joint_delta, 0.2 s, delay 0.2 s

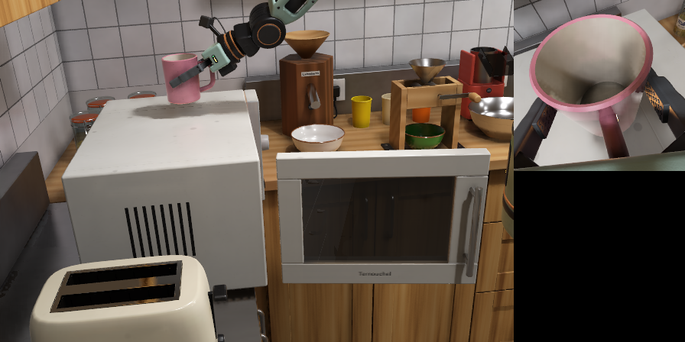R joints -23 53 0 81 -29 -17 24, 798 362 1273, 75 47 -47, 54 -84 0, 78. Torso joints 429. Camera -137 1170 1567, 61 -68 -40, -76 -64 -6

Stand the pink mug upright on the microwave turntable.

R504451495603497442483491
